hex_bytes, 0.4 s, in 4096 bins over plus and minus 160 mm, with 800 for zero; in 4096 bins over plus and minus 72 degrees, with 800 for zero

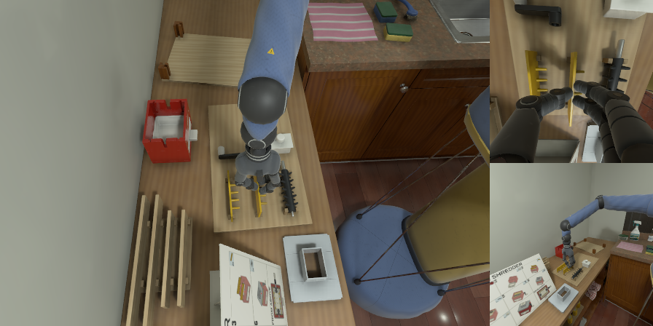R 50 761 375, 4 100 1, 100 -4 8, 0, tips 0 -8 176, 15 13 177, -15 13 177. Base. Camera 843, 2 86 51, 100 -2 0

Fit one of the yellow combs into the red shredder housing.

9295FB4578BC798BD0FFF800800800800800800800800800800800800
